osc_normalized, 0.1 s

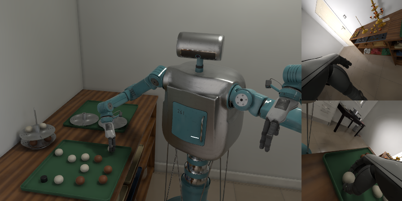R 347 -344 31, 0 0 -100, 58 82 0, 34, tips 15 22 124, 21 71 125, 4 71 125. L 358 440 401, 0 0 -100, -100 0 0, 96, tips 15 12 123, 21 -106 124, 4 -106 125. Base. Camera 1195 633 841, -71 -59 -38, -65 76 2

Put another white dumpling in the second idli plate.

[0.039, -0.023, 0.108, 0.000, 0.001, -0.029, 0.60, 0.000, 0.000, 0.000, 0.000, 0.000, 0.000, 0.000, 0.000, 0.000, 0.000, 0.000, 0.000, 0.000, 0.000, 0.000, -1.00, 0.000, 0.000, 0.000, 0.000, 0.000, 0.000, 0.000, 0.000, 0.000, 0.000, 0.000, 0.000]
